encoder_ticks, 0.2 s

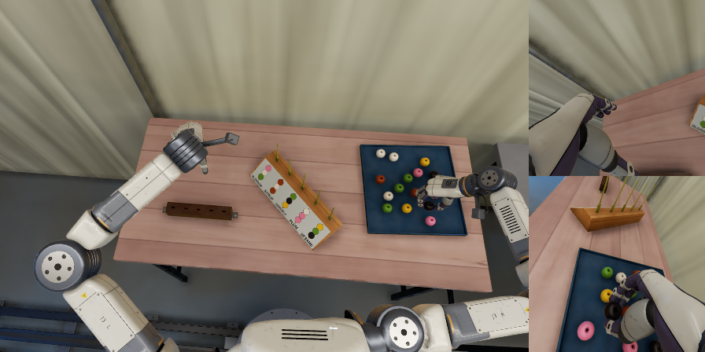R joints 95 101 -103 89 122 -72 -66, 361 -554 86, -14 1 -99, 65 76 -8, 24, tips 15 26 125, 24 65 125, 6 64 125, -10 40 62, -21 39 56. L joints 109 31 -89 93 -106 83 -117, 615 91 306, 0 0 -100, -100 0 0, 96, tips 15 12 123, 21 -106 124, 4 -106 125, -13 -107 122, -28 -104 102. Torso joints 641. Base. Camera 128 25 1151, 40 -9 -91, -25 -97 -2
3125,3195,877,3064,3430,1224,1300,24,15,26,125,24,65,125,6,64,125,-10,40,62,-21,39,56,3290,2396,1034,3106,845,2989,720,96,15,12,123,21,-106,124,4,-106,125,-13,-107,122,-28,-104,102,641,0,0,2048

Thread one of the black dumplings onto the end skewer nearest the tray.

3123,3196,924,3171,3401,1225,1400,9,16,35,122,23,59,124,6,59,124,-10,40,61,-20,39,55,3291,2396,1034,3105,844,2989,720,96,15,12,123,21,-106,124,4,-106,125,-13,-107,122,-28,-104,102,641,0,0,2048
